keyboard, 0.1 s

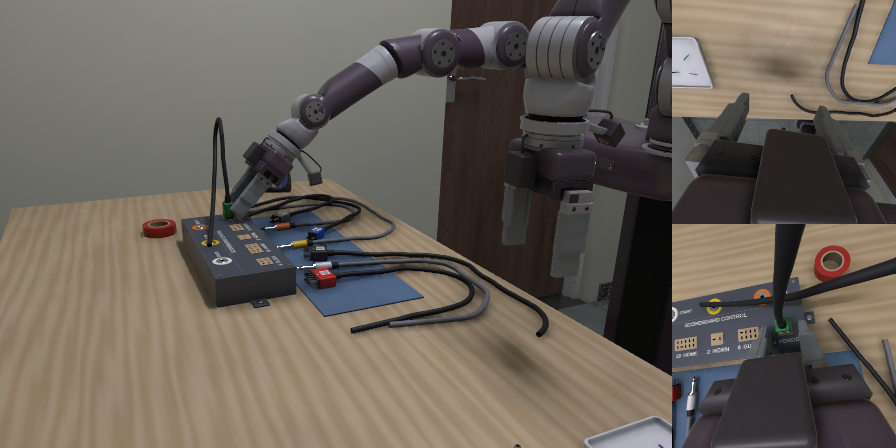R -183 300 1023, -61 74 -28, -41 1 91, 40. L 237 235 628, -1 100 0, -24 0 97, 94. Camera 366, 0 31 95, 100 -1 0

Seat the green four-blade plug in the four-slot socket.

R> z7
